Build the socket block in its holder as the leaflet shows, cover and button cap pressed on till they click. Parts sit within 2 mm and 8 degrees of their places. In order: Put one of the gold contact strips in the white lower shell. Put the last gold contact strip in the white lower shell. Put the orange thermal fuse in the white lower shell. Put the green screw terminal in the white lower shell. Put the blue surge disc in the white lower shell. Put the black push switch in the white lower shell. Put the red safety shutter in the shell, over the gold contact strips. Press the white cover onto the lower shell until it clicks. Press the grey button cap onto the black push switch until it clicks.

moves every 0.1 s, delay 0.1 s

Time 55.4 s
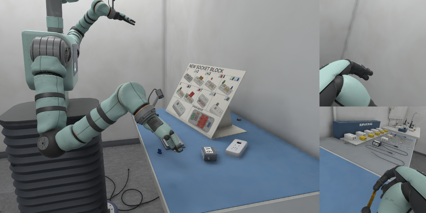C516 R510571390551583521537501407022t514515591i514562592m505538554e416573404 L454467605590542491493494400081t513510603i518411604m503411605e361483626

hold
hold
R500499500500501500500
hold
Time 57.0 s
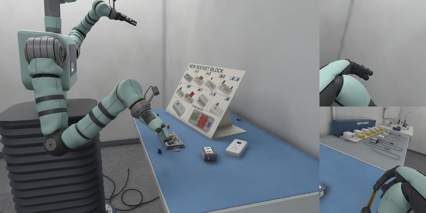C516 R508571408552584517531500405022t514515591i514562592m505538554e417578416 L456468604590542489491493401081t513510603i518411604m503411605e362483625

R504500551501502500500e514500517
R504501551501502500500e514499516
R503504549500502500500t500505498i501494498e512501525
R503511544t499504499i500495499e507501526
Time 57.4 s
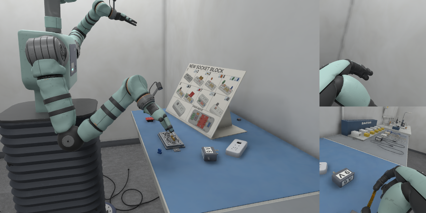C516 R510572432553584515528500404022t514515591i514562592m505538554e423579427 L456468604590542489491493401081t513510603i518411604m503411605e362483625

R503517538501501501500t499503499e502501519
R501520523501501500500
R500519507t500503499
R499511500
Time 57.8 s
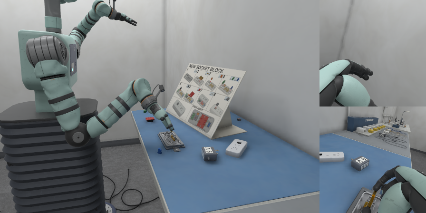C516 R511579448553584513525499403022t513515591i513562592m505538554e424579435 L456468605590542489491493401081t513510603i518411604m503411605e362483625

Ri501495498
Rt501504500i501496499
Rt501504499i501496499
Rt501503500i500496501m500499509
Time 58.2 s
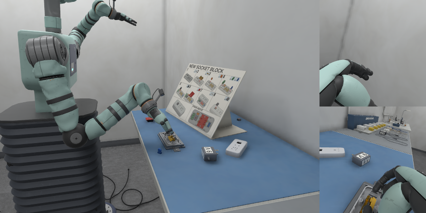C516 R511582449553584514525500403017t513518590i514557591m505538554e423580434 L456468604590542489491493401081t513510603i518411604m503411605e362483625

Rt501503500i500497501
Rt500503501i500496501m500499507
Rt500503501i500496501
Rt500504500i500495500
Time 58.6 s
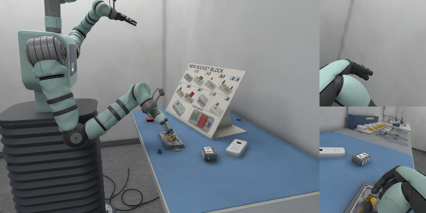C516 R511582449553584514525500403010t514522590i515553591m506537562e423580434 L456468605590542489491493401081t513510603i518411604m503411605e362483625

Rt500504500i500495500
Rt500504500i501495500
Rt500503500i501495500
Rt500503500i501495500
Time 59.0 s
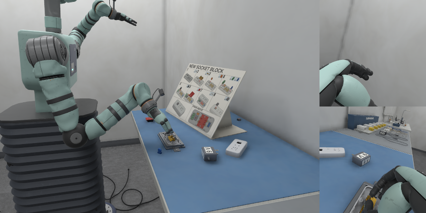C516 R511582449553584514525500403002t514527591i515547592m506536562e423580434 L456468605590542489491493401081t513510603i518411604m503411605e362483625

Rt500504500
Rt500498500i499508500
R497498500t500492500i498515500
R495498501t499485500i497519500
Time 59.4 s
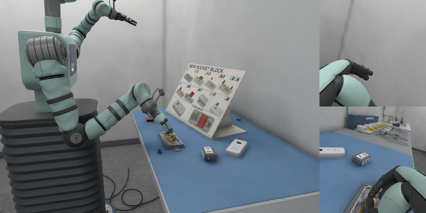C516 R511582449553584514525500403000t514530591i516544592m506536562e423580434 L456468605590542489491493401081t513510603i518411604m503411605e362483625

R494498502t498484501i497518499
R493498502t498487501
R493498501t498493499
R495498501t499497499i500502500
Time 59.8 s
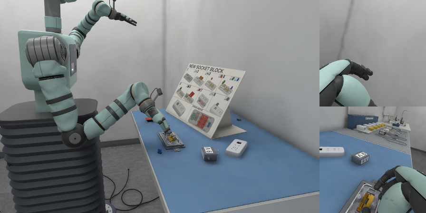C516 R508582450553584514526500403025t513513592i513566591m506536562e421580435 L456468605590542489491493401081t513510603i518411604m503411605e362483625

R496498500t500499499
Rt501500500
hold
R499499499
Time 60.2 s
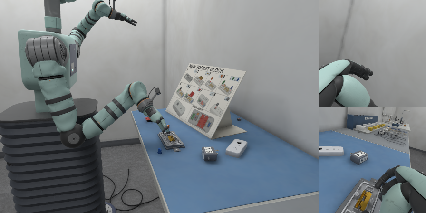C516 R507581450553584514525500403029t513510591i513568591m506536562e420580435 L456468605590542489491493401081t513510603i518411604m503411605e362483625

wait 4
R499499498
R499500498
hold
hold
R500498498499500504500
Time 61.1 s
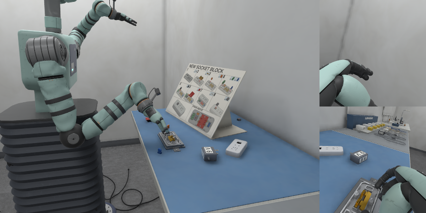C516 R507582450553584514525500403029t513511591i513568591m506536562e419580435 L456468605590542489491493401081t513510603i518411604m503411605e362483625

R501498498498500508500
R502499498498500512500
R503499497497500514500
R503499497496500516500e520493520
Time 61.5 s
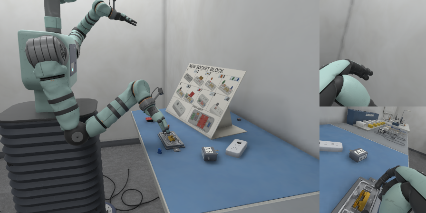C516 R507582449543590512525500403029t513511591i513568591m506536562e423580441 L456468605590542489491493401081t513510603i518411604m503411605e362483625

R503499497496500517500
R503499497496500517500e521490518
R502499497496500517500
R502499497496500516500e520489513
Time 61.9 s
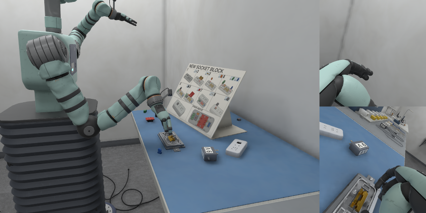C516 R508582448519598505526500403029t513511591i513568591m506536562e431576450 L456468605590542489491493401081t513510603i518411604m503411605e362483625

R503500498496500516500
R503500498496500516500e520488512
R503500498496500517500
R503501497496500517500
